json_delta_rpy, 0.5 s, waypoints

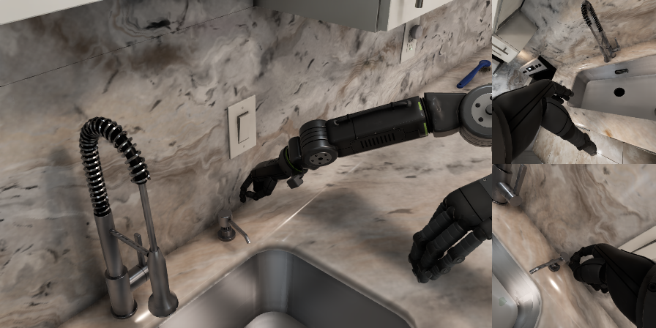R 592 -539 115, 8 -5 -100, 86 -51 10, 0, tips 28 65 80, 24 79 105, 4 34 54, -8 31 49, -18 32 45. L 408 -50 397, 0 0 -100, -100 0 0, 81, tips 13 10 103, 18 -89 104, 3 -90 105, -11 -90 102, -24 -88 86. Camera 634 331 760, -1 -85 -53, -100 3 -3

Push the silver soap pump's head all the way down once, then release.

{"right": {"position": {"x": -77.4, "y": 44.6, "z": 42.8}, "rotation": {"roll": 0.1, "pitch": 0.4, "yaw": 0.0}, "thumb": {"thumb_x": 0.3, "thumb_y": 0.1, "thumb_z": 0.4}, "index": {"index_x": -0.1, "index_y": 12.3, "index_z": -3.2}, "middle": {"middle_x": 0.0, "middle_y": 0.0, "middle_z": -0.1}, "ring": {"ring_x": -0.2, "ring_y": 0.0, "ring_z": 0.2}, "little": {"little_x": 0.3, "little_y": -0.3, "little_z": 0.5}}, "left": {"position": {"x": 0.1, "y": 0.3, "z": -0.3}}}
